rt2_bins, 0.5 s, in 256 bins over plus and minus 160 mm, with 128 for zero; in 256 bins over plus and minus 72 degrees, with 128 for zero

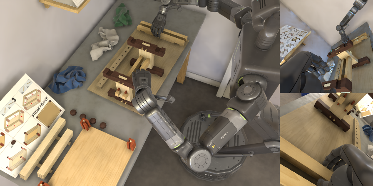R 518 -405 41, 0 0 -100, 25 97 0, 31, tips 15 24 124, 21 70 125, 4 70 125, -13 71 122, -27 72 109. L 469 230 333, 23 -38 -90, -18 89 -42, 41, tips 15 -19 125, 21 -74 126, 5 -75 126, -13 -75 121, -27 -77 110. Base. Camera 295 849 1223, 17 -53 -83, -97 -25 -3

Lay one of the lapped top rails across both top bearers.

0 128 128 126 128 128 128 170 128 127 128 128 128 128 128 128 128 128 128 128 128 128 128 128 128 128 128 128 128 147 128 128 128 128 128 128 128 128 128 128 128 128 128 128 128 128 128 128
